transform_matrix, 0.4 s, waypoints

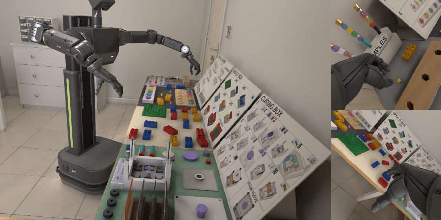R 519 -484 167, 0 0 -100, 87 49 0, 81, tips 13 -10 103, 18 89 104, 3 90 105, -11 90 102, -24 88 86. L 542 566 74, 1 0 -100, -100 -4 -1, 20, tips 13 -23 105, 20 -55 105, 5 -55 105, -8 -34 56, -18 -33 50. Base. Camera 1171 -1316 515, -39 85 -36, 90 44 8
right matrix: -0.495 0.869 0.002 0.519 0.869 0.495 0.000 -0.484 0.000 0.002 -1.000 0.167; gripper: 0.081; thumb: 0.013 -0.010 0.103; index: 0.018 0.089 0.104; middle: 0.003 0.090 0.105; ring: -0.011 0.090 0.102; little: -0.024 0.088 0.086
left matrix: 0.041 -0.999 0.005 0.542 -0.999 -0.041 -0.002 0.566 0.002 -0.005 -1.000 0.074; gripper: 0.020; thumb: 0.013 -0.023 0.105; index: 0.020 -0.055 0.105; middle: 0.005 -0.055 0.105; ring: -0.008 -0.034 0.056; little: -0.018 -0.033 0.050
base: 0.000 0.000 0.000

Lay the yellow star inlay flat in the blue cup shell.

right matrix: -0.495 0.869 0.001 0.519 0.869 0.495 0.002 -0.484 0.001 0.002 -1.000 0.167
left matrix: 0.076 -0.997 0.005 0.543 -0.997 -0.076 -0.002 0.566 0.002 -0.005 -1.000 0.010; index: 0.020 -0.056 0.105; little: -0.018 -0.033 0.051
